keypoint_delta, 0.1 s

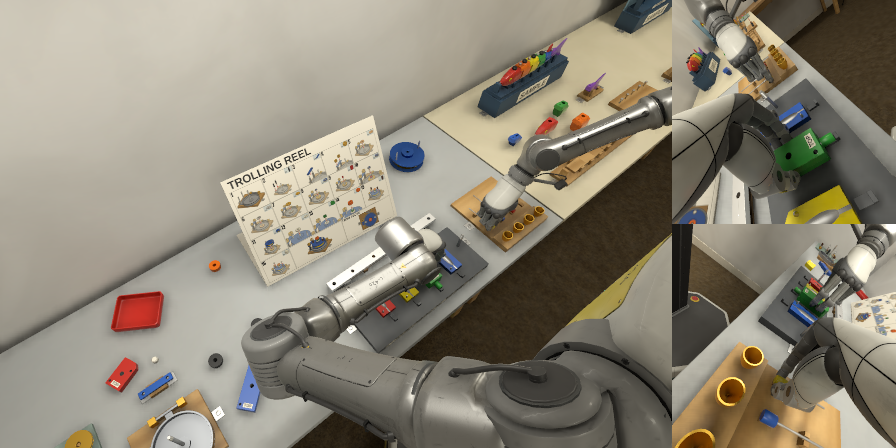R 426 924 656, 0 100 0, -80 1 -60, 0, tips 17 38 134, 17 60 135, 7 47 74, -11 43 66. L 219 908 519, 0 100 0, -78 0 -62, 35, tips 14 -23 134, 26 -75 135, 7 -75 135, -12 -47 60. Base. Camera 952, 0 81 58, 100 1 0

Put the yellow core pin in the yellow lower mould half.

R500500500t503525489i505476489m500500497r500501497 L500500500496501497503501503t500500500i500499500m500499500r500501500 B500500500
